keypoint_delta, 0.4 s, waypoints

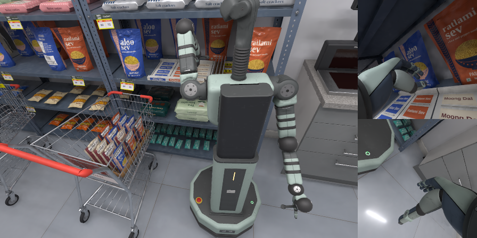R 562 1149 469, 11 97 -20, 37 15 92, 81, tips 13 -10 103, 18 89 104, 3 90 105, -11 90 102. L 76 584 1330, 27 61 75, 35 66 -66, 13, tips 13 -27 104, 20 -52 105, 5 -52 105, -8 -34 56. Base. Camera 1631, -5 67 74, 100 8 0

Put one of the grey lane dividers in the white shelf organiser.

R501500500 L577498513513514476488529483t500500500i500500500m500499500r500500500
